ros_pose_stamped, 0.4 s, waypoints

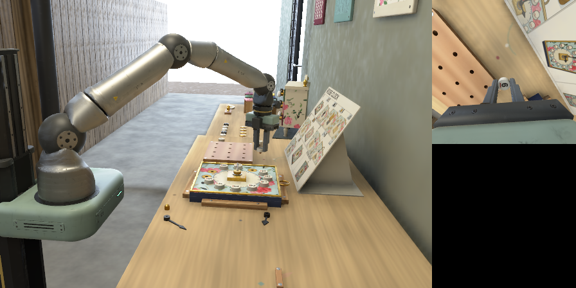R 564 408 61, 1 0 -100, 85 -52 1, 25. Base. Camera 519 -937 453, -8 96 -28, 100 9 3
pose: {position: {x: 0.5639, y: 0.4078, z: 0.0609}, orientation: {x: 0.872, y: 0.490, z: 0.003, w: 0.001}}
gripper: {position: 0.0251}
base: {forward: 0.0000, left: 0.0000, turn_left: 0.000}

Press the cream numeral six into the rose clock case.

pose: {position: {x: 0.4710, y: 0.2725, z: 0.0746}, orientation: {x: 0.780, y: 0.626, z: -0.001, w: -0.001}}
gripper: {position: 0.0002}
base: {forward: 0.0000, left: -0.0002, turn_left: 0.000}
